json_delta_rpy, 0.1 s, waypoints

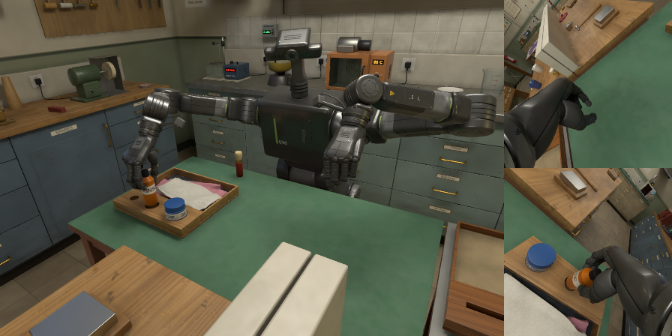R 594 -229 114, 0 0 -100, 99 12 0, 33, tips 15 22 124, 24 69 125, 6 70 125, -10 43 56, -22 41 51. L 442 286 179, 0 1 -100, -100 1 0, 7, tips 15 -31 125, 15 -63 125, 7 -43 74, -10 -41 66, -22 -40 59. Base. Camera 1088 507 556, -73 -52 -45, -56 83 -5

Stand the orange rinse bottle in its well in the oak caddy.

{"right": {"position": {"x": -0.5, "y": 0.6, "z": -18.6}, "grip": 0.19, "thumb": {"thumb_x": 1.5, "thumb_y": 13.9, "thumb_z": -2.5}, "index": {"index_x": -1.0, "index_y": -7.7, "index_z": -1.8}, "middle": {"middle_x": -0.7, "middle_y": -6.1, "middle_z": -1.6}, "ring": {"ring_x": -0.1, "ring_y": 0.3, "ring_z": -0.2}, "little": {"little_x": 0.4, "little_y": 0.0, "little_z": 0.0}}, "left": {"position": {"x": -0.1, "y": 0.5, "z": -0.5}, "grip": 0.08, "thumb": {"thumb_x": -0.2, "thumb_y": 0.3, "thumb_z": -0.7}, "index": {"index_x": -0.8, "index_y": -0.3, "index_z": -0.2}, "middle": {"middle_x": 0.0, "middle_y": 0.0, "middle_z": 0.1}, "ring": {"ring_x": 0.0, "ring_y": 0.0, "ring_z": 0.2}, "little": {"little_x": 0.4, "little_y": -0.1, "little_z": -0.4}}, "base": {"forward": 0.0, "left": -0.1, "turn_left": 0.0}}
